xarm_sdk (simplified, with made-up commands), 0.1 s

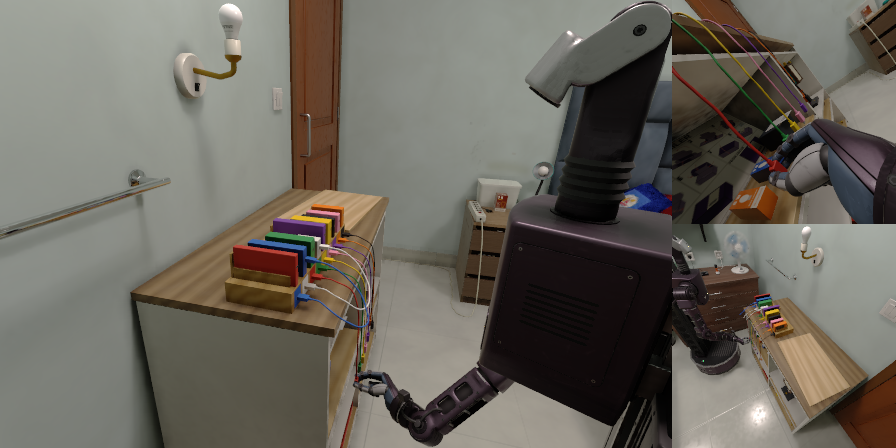R 428 -114 512, 91 39 -13, 40 -92 1, 9, tips 12 27 105, 20 48 106, 5 50 105, -9 34 54, -18 33 49. Base. Camera 27 493 1214, 59 -73 -34, -77 -64 3
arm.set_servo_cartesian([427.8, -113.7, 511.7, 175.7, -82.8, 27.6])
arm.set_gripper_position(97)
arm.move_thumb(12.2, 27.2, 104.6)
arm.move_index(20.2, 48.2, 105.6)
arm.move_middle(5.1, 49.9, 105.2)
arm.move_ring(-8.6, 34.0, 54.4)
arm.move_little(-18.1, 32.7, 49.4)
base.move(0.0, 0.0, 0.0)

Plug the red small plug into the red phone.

arm.set_gripper_position(0)
arm.move_thumb(14.1, 42.1, 99.8)
arm.move_index(18.3, 40.9, 102.8)
arm.move_middle(4.5, 43.9, 102.2)
arm.move_ring(-8.6, 34.0, 52.4)
arm.move_little(-17.1, 32.7, 48.2)
